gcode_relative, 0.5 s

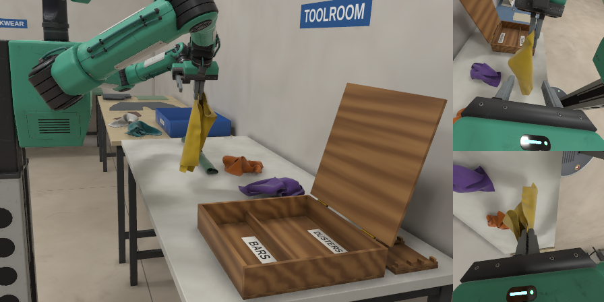R 496 15 1199, 2 43 -90, -100 2 -1, 3. L 498 159 1208, -2 -82 -57, -100 3 -1, 60. Base. Camera 175 -1433 1378, 28 93 -24, 96 -28 4

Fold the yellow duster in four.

T1 G91 G1 X0.0 Y0.0 Z0.0 A0.0 B0.0 C0.0 S0.6
